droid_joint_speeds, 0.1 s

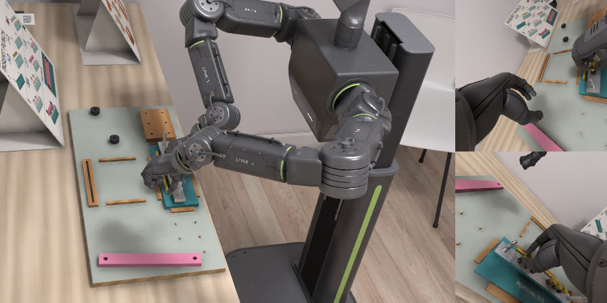R joints 105 2 -121 108 56 -71 119, 465 64 83, 4 -1 -100, 100 -1 4, 3, tips 13 27 104, 13 48 106, 6 37 59, -8 34 53, -18 33 48. L joints 117 56 -125 108 95 -38 8, 536 200 173, 1 0 -100, -76 64 -1, 30, tips 13 -18 105, 20 -61 105, 5 -61 105, -8 -34 56, -18 -33 50. Torso joints 688. Base. Camera 827 1305 1208, -29 -73 -62, -96 26 14

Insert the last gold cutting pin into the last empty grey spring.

[-0.03, 0.00, -0.02, 0.00, -0.03, 0.00, 0.02, 1.00, 0.000, 0.000, 0.000, 0.000, 0.000, 0.000, 0.000, 0.000, 0.000, 0.000, 0.000, 0.000, 0.000, 0.000, 0.000, 0.00, 0.00, 0.00, 0.00, 0.00, 0.00, 0.00, 0.63, 0.000, 0.000, 0.000, 0.000, 0.000, 0.000, 0.000, 0.000, 0.000, 0.000, 0.000, 0.000, 0.000, 0.000, 0.000, 0.000, 0.000, 0.000, 0.00]
